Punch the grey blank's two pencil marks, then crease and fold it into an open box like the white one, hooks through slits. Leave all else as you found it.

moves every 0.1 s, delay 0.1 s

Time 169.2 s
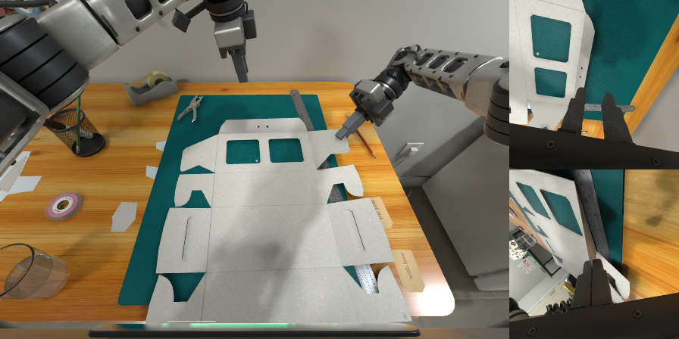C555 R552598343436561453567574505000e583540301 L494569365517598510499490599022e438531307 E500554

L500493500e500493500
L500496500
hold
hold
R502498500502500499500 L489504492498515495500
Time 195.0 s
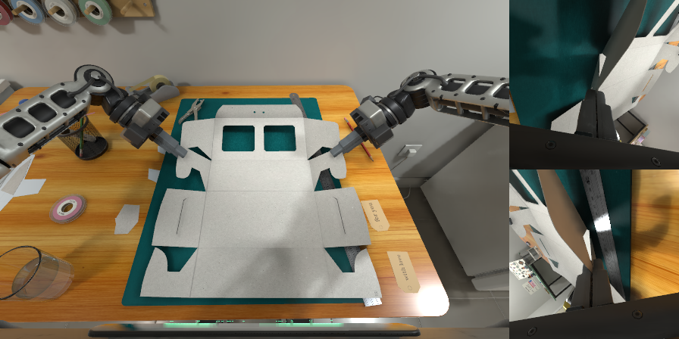C555 R548602334429564471566575504001e607537287 L458600332568569475571430498000e395559278 E500554

R493493500497502497500
R485485500496501489500e493479510
R477478499497499480500e487469516
R472482499497498475500e478468521
R469492499497498475500e467474525 Le502503500
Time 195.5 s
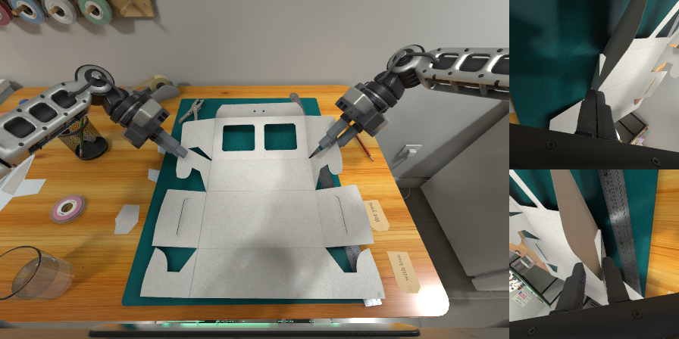C555 R539595334448579467583555500023e601526293 L458600332568569475571430498000e395559278 E500554

R468501500497499476500e457478527 L501500500
R469508500496500475500e450487526
R471513500497500475500e445493523
R472519500498500476500
R475525501498500477500
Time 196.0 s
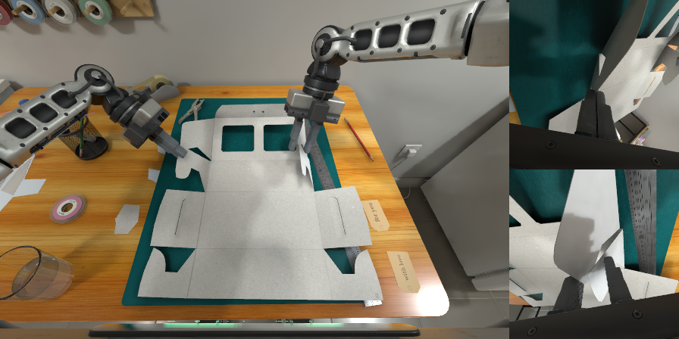C555 R523599334490592462599510500026e573520306 L458600332567570475572430498000e395560278 E500554

R480527500499500479500
R490518500500500487500
R498507499
R505498499
R511492499500500503500
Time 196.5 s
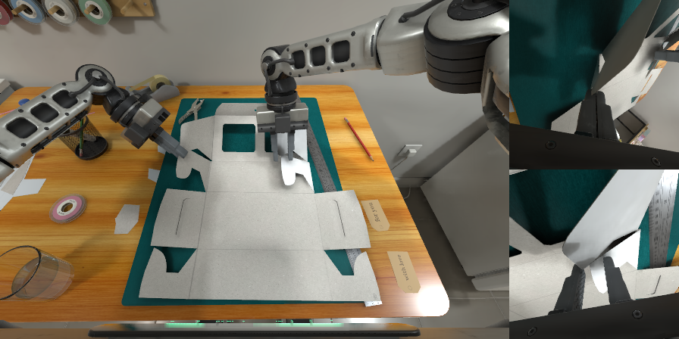C555 R519606334510592461599489499024e558523308 L459600332568569474571430498000e396560278 E500554

R517485500500500510500
R522480500500500519500
R527480500501500523500
R529484500502500524500
R531490499503500524500
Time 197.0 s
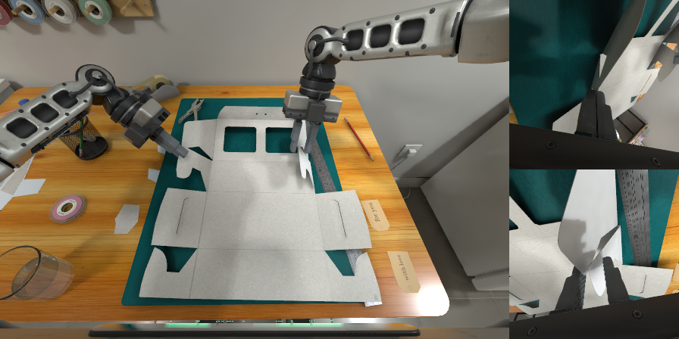C555 R530597334480591463598521500023e583519302 L459600332568569475571429498000e396560278 E500554

R532496499503501523500
R532503500503501523500
R530508500503501523500
R527512500503502523500
R521513500503502521476
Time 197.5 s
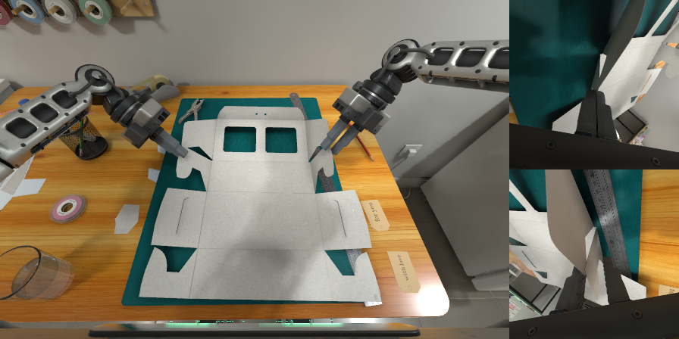C555 R546598333442575469579561501023e605530289 L458600332568569475571429498000e395560278 E500554

R510507500502501513500
R500500500
hold
hold
hold
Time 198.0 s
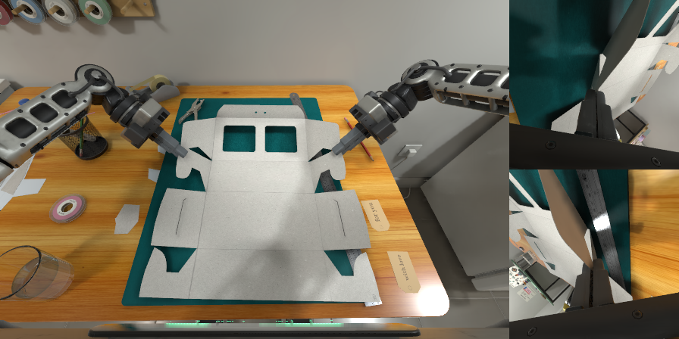C555 R549600333434569471572569502001e607533287 L458600332568569475571430498000e395560278 E500554

R499499500500501501519 L501500500500500500520
hold
hold
hold
R501501499499500500500 L500501500499502500500
R501501492496497499500e497496503 L500502497490510501500
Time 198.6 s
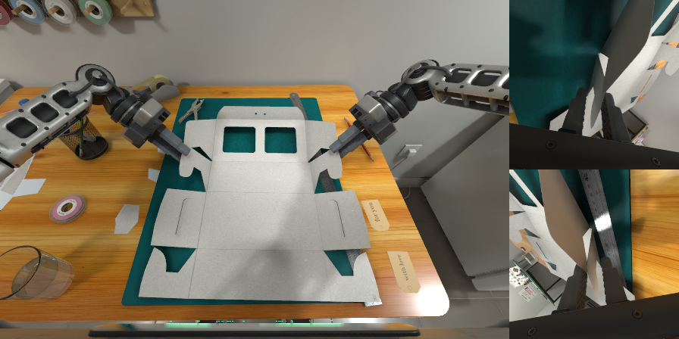C555 R548600333434569471572570501020e607534287 L459600332568569474571430498020e396560279 E500554

R500502485493495498480 L502502494480519502480
R500501488494496498500 L502501495482518502500
R500501494497498499500 L501500498
L500500498498503501500
hold
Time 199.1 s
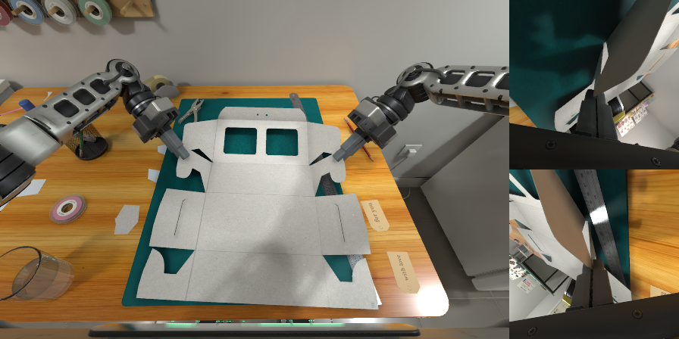C555 R549600329437568462573568500001e606533288 L459601330558562447572431498000e409558290 E500554

hold
hold
hold
R499491501509500502500 L498492496510499498500
R498482501519500503500 L496483492521498497500
R498476500525499505500 L494478489527498496500
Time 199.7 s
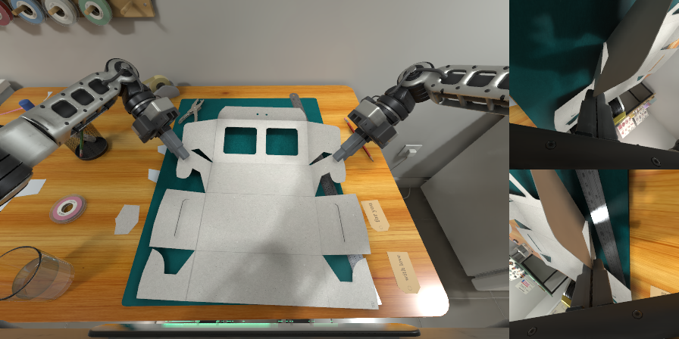C555 R548598329436570468573568506001e611530283 L458598329560566454571430492000e400558284 E500554

R500476500528496507500 L494478489530499494500
R502477499531494509500 L495479489532501492500
R503479495533494510500 L496481490533504492500
R504482493533494510500 L496485493533507492500
R505485493532492510500 L497488494533509493500
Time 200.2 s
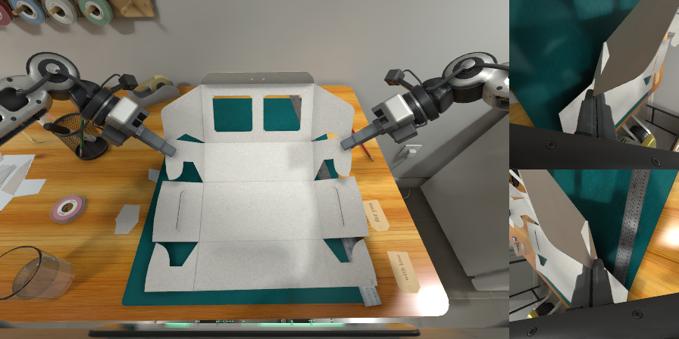C555 R549586327428569504561561551001e624529263 L456587324569573496562438452000e381553262 E500554

R505489494531490510500 L497492495533511493500
R505495495531487510500 L496497497532514493500
R504500497530484508500 L496501500531516494500
R504502499530483506500 L496503502531518496500
R503503499530481505500 L497504503531518498500
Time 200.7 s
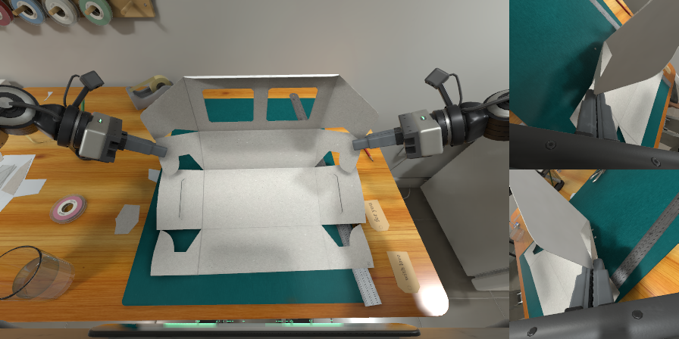C555 R552583325415548521537527589002e628532252 L454585322580557518539472412000e376551248 E500554

R503504500530480503500 L498505504531519500500
R502506501529480500500e496506512 L498507505531519502500
R500508502529479497500 L499508506531519504500
R500509503530479495500 L501509505530520506500
R499511502529480493500 L502510505530519509500
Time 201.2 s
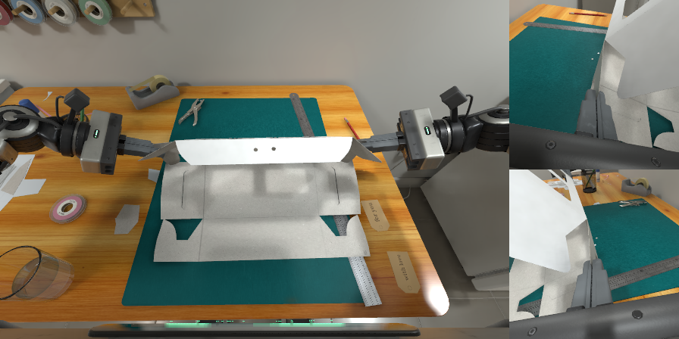C555 R554585326408536512502473596000e625537258 L452588325587547518506527404000e379559248 E500554

R498512503529482491500 L503510505530518511500
R497513502530483489500 L503511505529517512500
R496515501530485487500 L505513504529515513500
R496516501530487486500 L506514502530513515500
R495516500531489485500 L506514501530511515500
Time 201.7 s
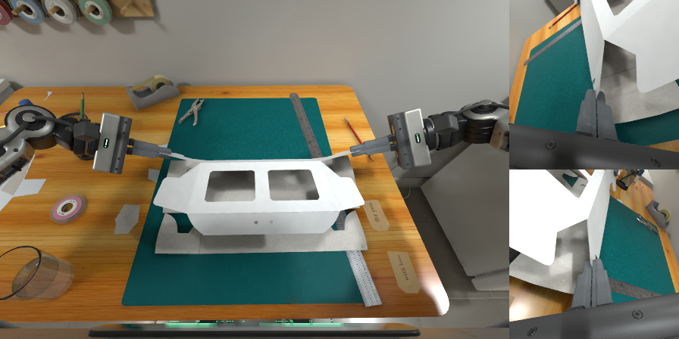C555 R553592327413548507466431564000e624539260 L454594327581555519468570436000e382563249 E500554

R495517498532491485500 L506515500531509515500
R496514498526494488500 L506512499525506512500
R498507499513497494500 L504505499513503506500
R499503501
hold
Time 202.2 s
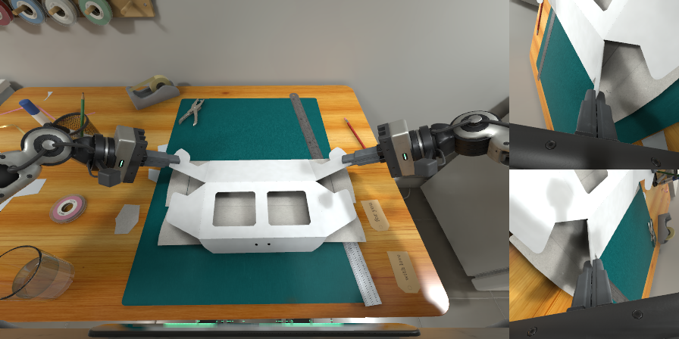C555 R551598326422559519446420527000e625538257 L456599327573560533447580471000e381563245 E500554

L501500500500500500500
R499500500
hold
R501497501495502503500 L501497501495499497500
R504491502483504508500e498497507 L501492502483496491500
